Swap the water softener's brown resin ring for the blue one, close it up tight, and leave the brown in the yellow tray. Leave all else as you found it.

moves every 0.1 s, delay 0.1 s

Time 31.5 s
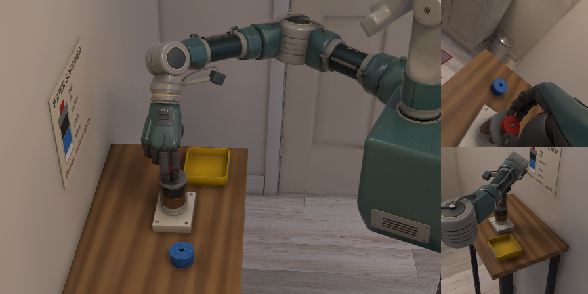C536 R479714521498600501505501400023t515528624i523566626m506566624r490543556l478542551e551675586

R504501497500444498500m500493498
R505501497500449498500e465493440
R505501497500460498500e475485449
R505500498500474498500e483490460
R505501498501488499500t502517495i498492497m500496499e488498472
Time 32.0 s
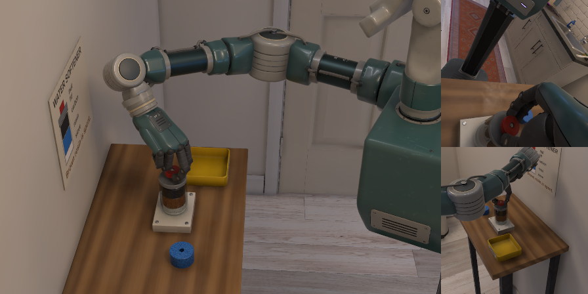C536 R480714521499600500579500438023t515527624i524565625m506564624r490543556l478542551e536673565

Rt501516496i498492498m500497499
Rt501515496i499493498
hold
R505501498500501499500t501508498i500496499m500499499
R505500498500503499500t501500500i499500500m500499500
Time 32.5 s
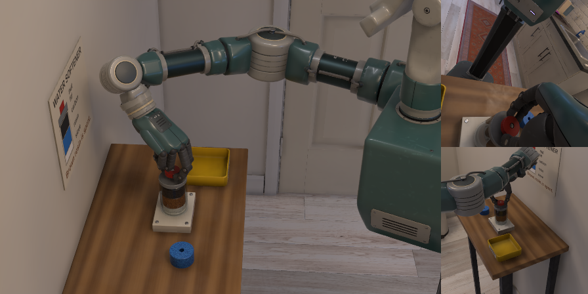C536 R480714521499600500582501443023t515526624i524565625m506564624r490543556l478542551e535671562

R504500499500510499500t500499500i499501500m500501500
R504500499501519499500t500499500i500502500m500502500
R503501499501532500500t501499500i500503500m500503500
R502501499501546500500t501499500i500503500m500503500e516505528
R502501499500555500500t501497500i500505500m500505501r500498503l500499501
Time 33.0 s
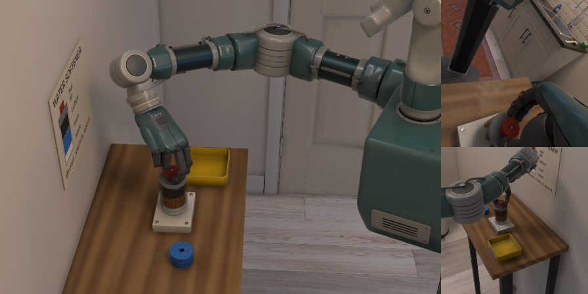C536 R480714521500600501557501418030t514522625i523568625m506567624r490543556l478542551e538672569

R502500499500557501500m500505501r500499503l501498505e527500536
R501500498500557501500t500498500r500498506l500499504
R501499498500556501500l500499503e526484524
R501500497500552500500t500501500i501501500l500500502e520471513
R501499497500546500500m500501500r500500502
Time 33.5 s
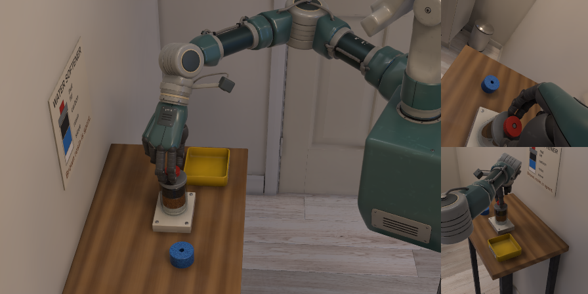C536 R480714521500600501461501408037t515520625i523572625m506572625r490541562l478540556e555667590

R501500497500542501500r500500502l501500502e507467495
R501501498500539501500r500500502
R502500498500538500500r500500502l500500502
R502500497500538500500l500500502
R501501497500539500500e486491483
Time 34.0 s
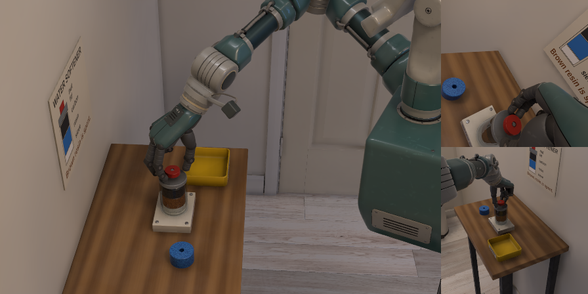C536 R480714521500600500409500458037t515521625i524573625m506573625r490541565l478540559e562644587

R501501498500543500500r500499501e479513489
R501501499500547500500
R501501499500552500500
R500500497501555500500
R501501496501557499500
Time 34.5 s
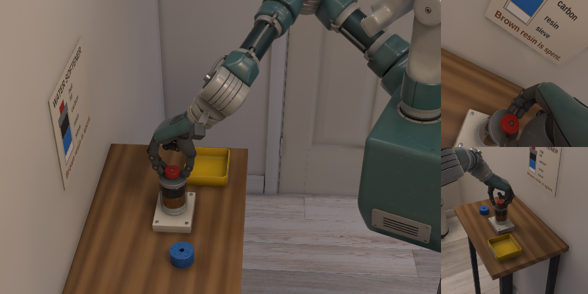C536 R480714521499600500408500540037t515521625i524573625m506573625r490540566l478539560e555639577

R501501497501557499500e468508455
R501501498500557500500
R501500498500558500500e468537470
R502501498500558499500e466558480
R503503499500555499500
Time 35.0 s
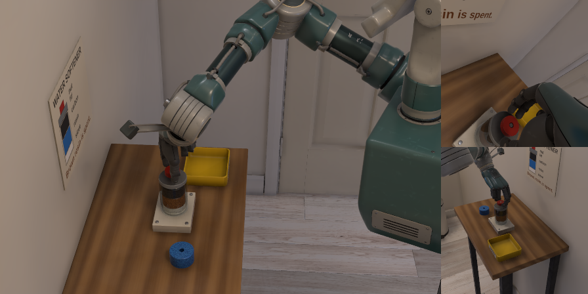C536 R480713521498600500487499599037t515521625i524573625m506573625r490540566l478539560e541643556

R503504499500546499500e483527475
R504502498500534499500e491509476
R503500498500518500500e494505483
R502500499499506500500
R502501499499501500500
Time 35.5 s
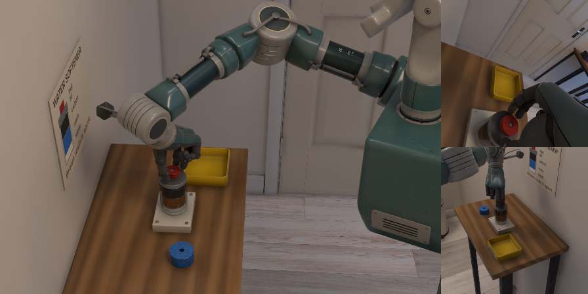C536 R480714521500600501547499588037t515521625i524573625m506573625r490540566l478539560e534652548

hold
hold
R502501499500499500500t500504500i500497500m500497500
R502501499t500506500i500495500m500495500
R502501499500498500500t500506500
R502501499500496500500t500505500i500495500m500495500
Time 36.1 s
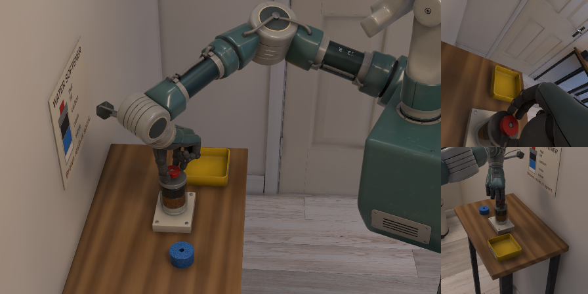C536 R480714521500600500547500588031t515524625i524570625m506570625r490540566l478539560e534652548

R502501499500494500500t500505499i499498500m500499500
R502501499500490500500t501517495i499493498m500494497r500501498l501500498e497511501
R502501499500481500500t502528490i498488496m500489495r500500497e498516509
R502501500500471500500t502527490i498487496r500500497l501500497e500516516
R502500500500459500500t501520494i499489497m500491497r500500497e506502520
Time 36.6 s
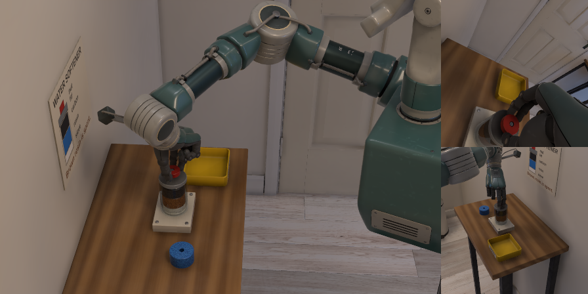C536 R480714520500600500530500595023t515528624i524567625m506566624r490540564l479540558e534653551

R502500500499450500500t502519494r500500497l501500498e513489525
R502500500499446500500t503521493i499488497r500500497l500500498
R501500499500445500500t502519494i498490497m500493498r500500497l500500498
R501500498500445500500t502518494l500500498
R501500498499445500500r500501497l500501498
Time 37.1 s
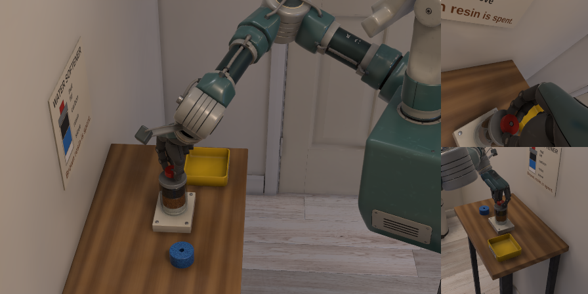C536 R480714521500600500446500584023t515528624i524567625m506565624r490540560l479540555e542649566

R502501497499445500500t501513496i499492498m500495498l500501498
R502501497500445500500t501512497l500501498
R502501496500447500500t501513496r499501499e522522532
R502501496499450500500t502518495i499489498m500492498l500501499
R503501496499453499500t503521494i498488497m500490497r500501499
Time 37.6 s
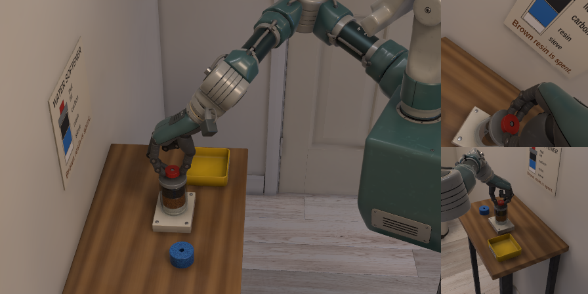C536 R480714522500600501400500500024t515528624i524568625m506567625r490541557l478541552e556654587

R503501496499456499500t504523492i498487496m500489496r500501499
R502501496499457499500t503520493r500502499
R503501496499457499500t503518495i499489497m500490497e491529499
R503501496499457499500t503517495i499490497m500491497e484529492
R503501496500454499500m500492497e476532484
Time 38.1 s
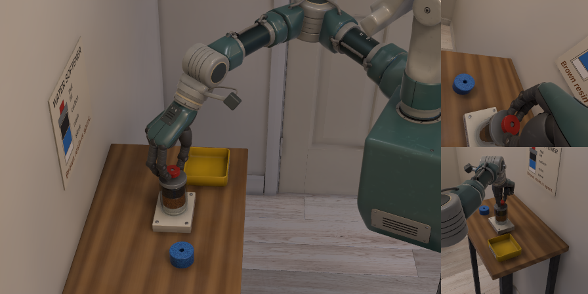C536 R480714522499600501431500428023t514529624i524567625m506566625r490543556l478542551e560665593

R503501496500449499500t503516495i498492498e466533473
R503501496499445498500t503515496m500493498e460527462
R503501496499444498500i499492498
R504501496500444498500e457508445
R505501496500444499500e459502440
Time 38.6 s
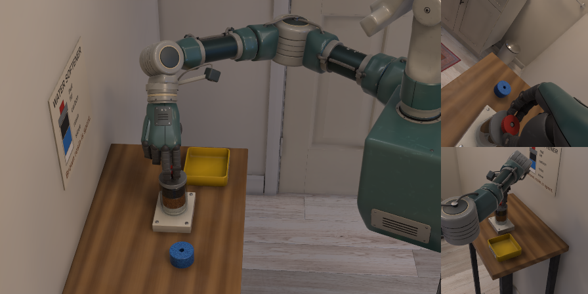C536 R479714521499600500515500401024t515528624i523567625m506566625r490543556l478542551e547675582

R505501497500449499500e465497441
R505501497501459498500e473493446
R505501497501474498500t503515496i499494499m500496499e481493458
R505501498501488499500i499495499e487497471
Rt502515496m500497499
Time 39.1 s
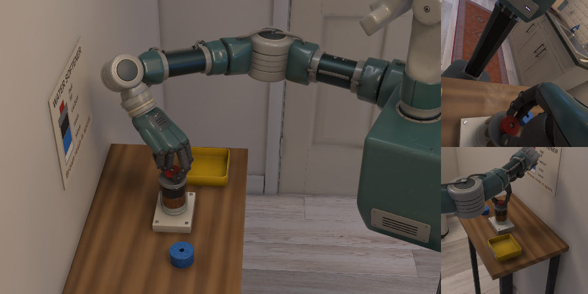C536 R480714521500600500580500441024t515526625i524565625m506564625r490543556l478542551e535672563

Rm500498499
R505501498t502514497i499496499
R505501498501501499500t501507498i500498499m500499499
R505500498501503499500t501500500i501500500m500499500
R505500498500510500500t500499500i500501500m500501500
R504500499500519500500t500499500i500502500m500502500
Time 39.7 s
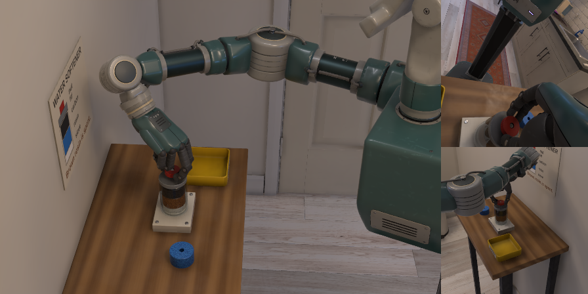C536 R480714521500600500581500442025t515525625i524566625m506565625r490543556l478542551e535671562

R503501500501532500500t501500500i500503500m500503500
R502501499501546500500t501499499i500503500m500503500e514506527
R502501499500554500500t501496499i500505500m500505500r500498503l501498502
R502500499500557500500m500505500r500497504l501498503e526500535
R502500498500557500500t500498500r500498507l501498504
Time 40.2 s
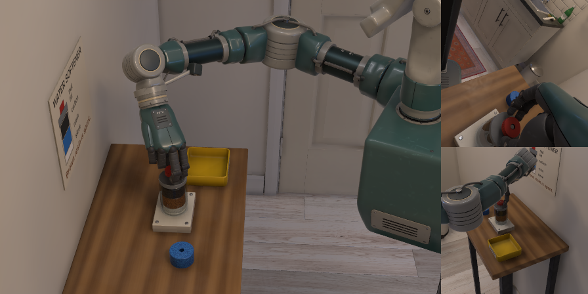C536 R480714521500600501530501405033t515522624i524570625m506569625r490543557l478541552e545672579

R501499497500556501500l500499505e524486523
R501500497500552501500t500501500r500499503e521472514
R501500497500546500500r500500502l500500503
R502500498500542500500r500500502e507466495
R502501498500540500500r500500502l500500502
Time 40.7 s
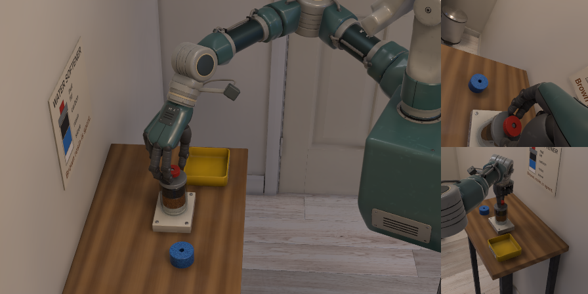C536 R480714521500600501440500420037t515520624i524572625m506573625r490540564l478539558e560658592

R502500498500539500500
R501500497500538500500r500500501
R501500497501540500500e485494483
R501501498501544500500e478514488
R501501498500548500500
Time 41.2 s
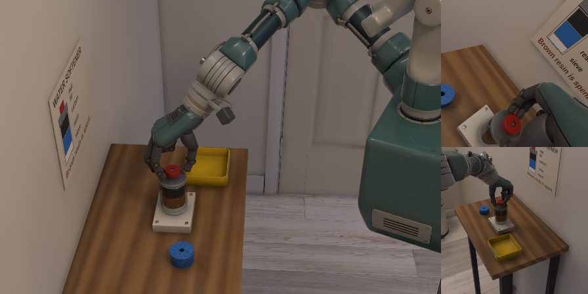C536 R480714521500600501402500479037t515520624i524572625m506573625r490540566l478539560e561639584

R501501498500553500500
R500500497501556500500
R501501497501557500500
R501501498501553500500e470507458
R502501498500543499500
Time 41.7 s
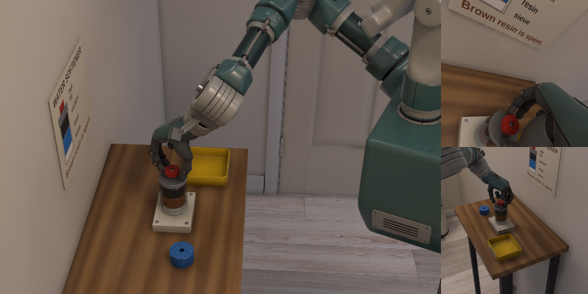C536 R480714521499600500426499567037t515520624i524572625m506573625r490540566l478539560e548638567

R502501498500531499500
R503502498500516499500
hold
hold
R501500499500500500500
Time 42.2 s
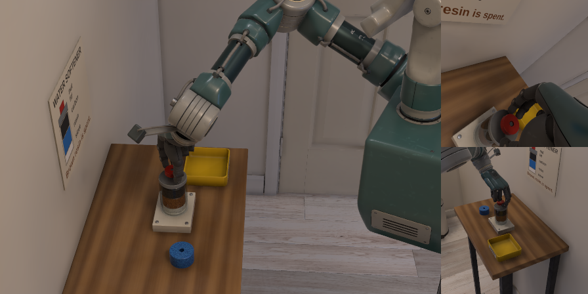C536 R480714521500600500464500593037t515520624i524572625m506573625r490540566l478539560e542639557

Rt500503500i500497500m501497500
Rt500504500i500496500
R501501498500499500500i500496500m500496500
R501501498500497500500t499503500i500496500m500496500
R502501499500496500500t499503500i500496500
R502500499500493500500t500503500i500501500m500497500
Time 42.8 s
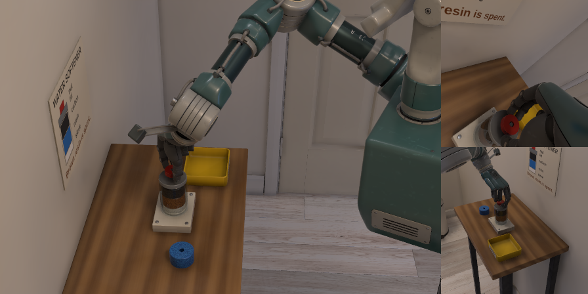C536 R480714521500600501463499593029t515524624i524568625m506568625r490540566l478539560e543639557

R502500498500488500500t500503500
R502501498499479500500t501511498i499493499m500496499r500500499l501500499e504505515
R501501498499469500500t502526491i498485496m499488495r500500497l501500497
R501500498499458500500t504535484i497479493m499483492
R501501497500452500500t503529488i497483494m500486494r500500497l501500497e518514540
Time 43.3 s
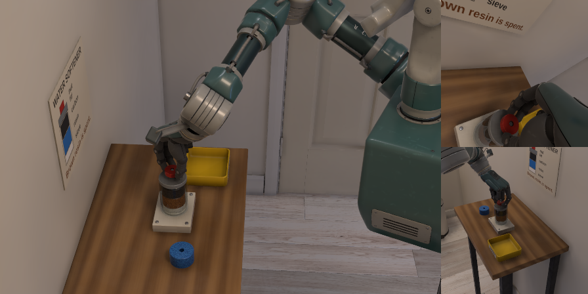C536 R480714521500600500436500577023t515528624i524567625m506565625r490540565l479539559e547638564

R502500497500449500500t503521493i498486496m501490496r500500497l501501497
R502500496499449500500t502518494i498487496m501492497e520522539
R502501496499451500500t502517494i499488497m500493497r500500497l500500498e517525534
R503501495499454500500t502516495i499489497r500500497l500500498e512522525
R503501495499458500500m500491497l500500498e506524519
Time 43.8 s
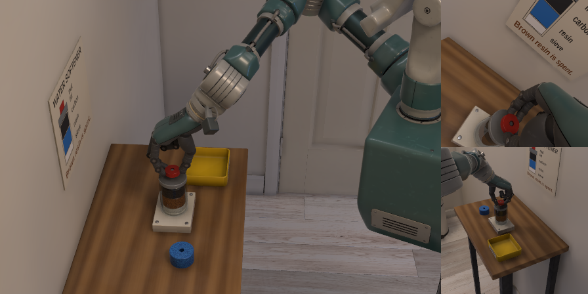C536 R480714522500600501400500498022t514530623i524568625m506566624r490540560l479540555e559643584

R503501495499461499500i498488497r500501498l500501498
R503501495499462499500e494535511
R503501495499461499500t505517495l500501499e489541507
R504501495499460499500r499501499l500501499e483546502
R504501496500457499500e476548494
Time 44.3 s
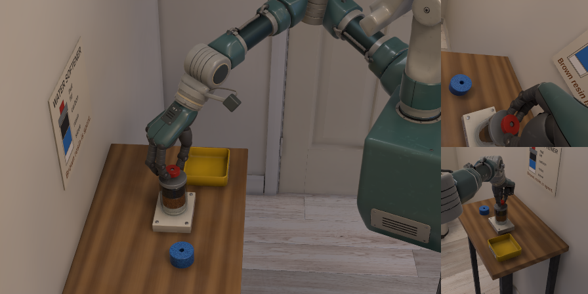C536 R479714522499600501427500432023t513528624i524567625m506565624r490541557l479541552e561654591

R504501496500453499500e470544484
R504501496499449498500i498490497m500492497r500502499e463537472
R505501496499447498500e460528463
R505500496500447498500e457519453
R505500496500447498500e457513445
